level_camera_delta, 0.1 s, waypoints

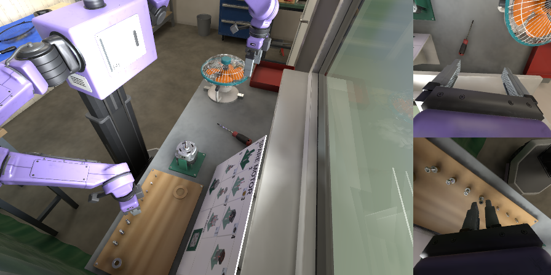R -241 716 286, 0 100 0, -43 0 90, 18. L 183 445 749, 0 100 0, 46 0 89, 94. Base. Camera 755, 1 76 65, 100 -1 0

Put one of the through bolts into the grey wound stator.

R500502500500500500500 L499500501 B500500500
